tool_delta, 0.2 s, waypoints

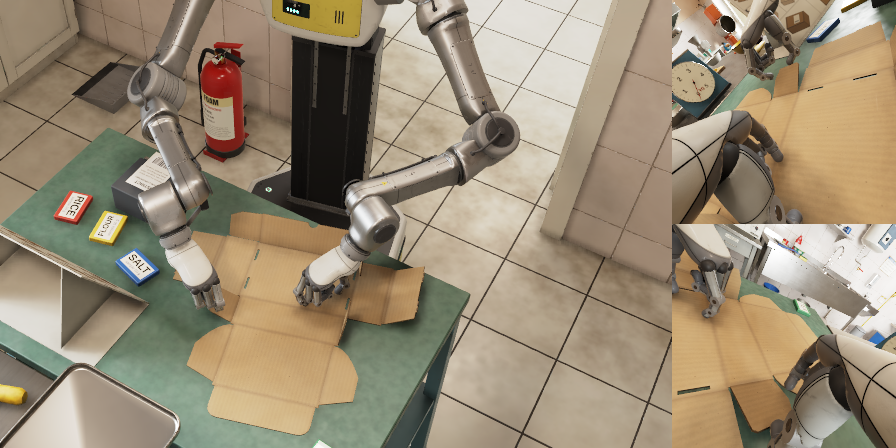R -190 1509 1093, 13 99 -3, 53 -10 -84, 24, tips 15 22 122, 17 77 123, 6 47 80, -11 43 72. L 40 1529 1124, 0 100 -1, 89 0 47, 40, tips 13 -11 128, 16 -87 129, 6 -47 80, -11 -43 71. Base. Camera 2362, 4 75 66, 100 -5 0

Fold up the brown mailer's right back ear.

R511513484500500500496t501504499i500500500m500501500r500500500 L501502520500501500485t502490501i501496501m500500500r500500500 B500500500
